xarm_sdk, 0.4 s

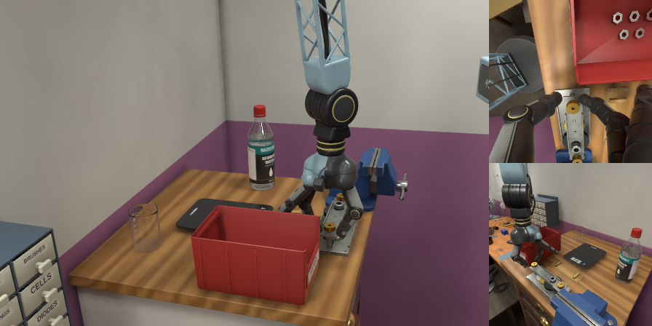R 459 -121 77, 0 1 -100, 91 -41 0, 30, tips 0 -28 176, 30 118 163, 0 26 178, -30 121 160. Camera 588 925 643, 5 -93 -36, -100 -3 -5
arm.set_servo_cartesian([459.2, -121.5, 76.6, -179.9, -0.4, 65.8])
arm.set_gripper_position(168)
arm.move_thumb(0.0, -27.5, 176.3)
arm.move_index(30.3, 118.0, 162.9)
arm.move_middle(0.0, 25.8, 178.4)
arm.move_ring(-30.3, 121.4, 160.0)

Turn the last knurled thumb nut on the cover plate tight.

arm.set_servo_cartesian([442.0, -131.4, 77.0, -179.9, 0.0, 65.7])
arm.move_thumb(0.0, -27.7, 176.3)
arm.move_index(30.3, 122.3, 158.8)
arm.move_middle(0.0, 26.5, 178.3)
arm.move_ring(-30.3, 125.9, 156.4)
